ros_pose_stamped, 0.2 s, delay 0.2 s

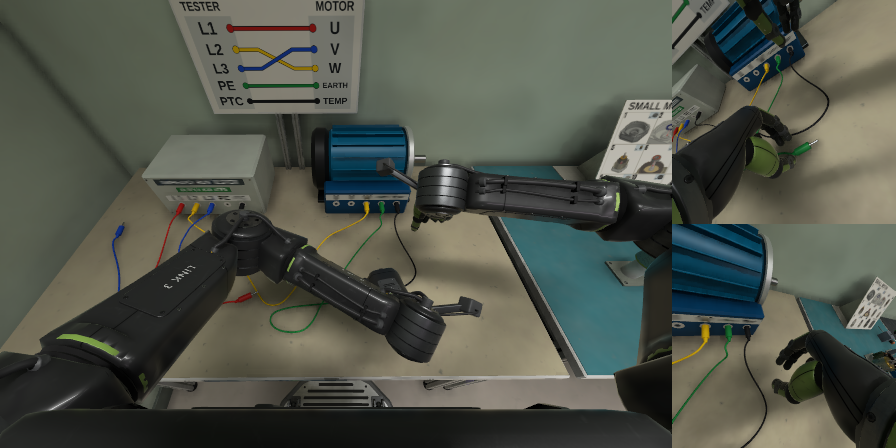R 455 -195 143, 5 6 -100, 78 -62 0, 21, tips 15 28 124, 24 65 125, 6 65 125, -10 40 66, -21 39 60. L 307 -116 47, 5 -6 -100, -98 -17 -4, 21, tips 15 -29 125, 23 -65 125, 6 -64 125, -10 -40 66, -21 -39 60. Base. Head 0 52. Camera 99 -2 585, 62 0 -79, 0 -100 0
right_pose: {position: {x: 0.4554, y: -0.1952, z: 0.1427}, orientation: {x: -0.900, y: -0.434, z: -0.034, w: 0.018}}
right_gripper: {position: 0.0213}
right_thumb: {thumb_x: 0.0148, thumb_y: 0.0284, thumb_z: 0.1242}
right_index: {index_x: 0.0235, index_y: 0.0645, index_z: 0.1254}
right_middle: {middle_x: 0.0063, middle_y: 0.0648, middle_z: 0.1253}
right_ring: {ring_x: -0.0098, ring_y: 0.0402, ring_z: 0.0659}
right_little: {little_x: -0.0214, little_y: 0.0387, little_z: 0.0597}
left_pose: {position: {x: 0.3071, y: -0.1161, z: 0.0467}, orientation: {x: 0.765, y: -0.643, z: 0.038, w: 0.006}}
left_gripper: {position: 0.0207}
left_thumb: {thumb_x: 0.0146, thumb_y: -0.0288, thumb_z: 0.1248}
left_index: {index_x: 0.0234, index_y: -0.0648, index_z: 0.1252}
left_middle: {middle_x: 0.0058, middle_y: -0.0641, middle_z: 0.1248}
left_ring: {ring_x: -0.0096, ring_y: -0.0401, ring_z: 0.0663}
left_little: {little_x: -0.0215, little_y: -0.0391, little_z: 0.0596}
base: {forward: 0.0000, left: 0.0000, turn_left: 0.000}
head: {pan: 0.001, tilt: 0.901}

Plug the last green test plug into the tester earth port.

right_pose: {position: {x: 0.4555, y: -0.1953, z: 0.1427}, orientation: {x: -0.900, y: -0.434, z: -0.034, w: 0.018}}
right_thumb: {thumb_x: 0.0150, thumb_y: 0.0284, thumb_z: 0.1242}
right_index: {index_x: 0.0231, index_y: 0.0648, index_z: 0.1254}
right_middle: {middle_x: 0.0059, middle_y: 0.0649, middle_z: 0.1253}
right_ring: {ring_x: -0.0099, ring_y: 0.0402, ring_z: 0.0657}
right_little: {little_x: -0.0210, little_y: 0.0392, little_z: 0.0594}
left_pose: {position: {x: 0.3099, y: -0.1264, z: 0.0200}, orientation: {x: 0.768, y: -0.639, z: 0.037, w: 0.006}}
left_gripper: {position: 0.0206}
left_index: {index_x: 0.0234, index_y: -0.0650, index_z: 0.1253}
left_middle: {middle_x: 0.0058, middle_y: -0.0643, middle_z: 0.1248}
left_ring: {ring_x: -0.0096, ring_y: -0.0402, ring_z: 0.0664}
left_little: {little_x: -0.0213, little_y: -0.0391, little_z: 0.0603}
base: {forward: 0.0001, left: 0.0000, turn_left: 0.000}
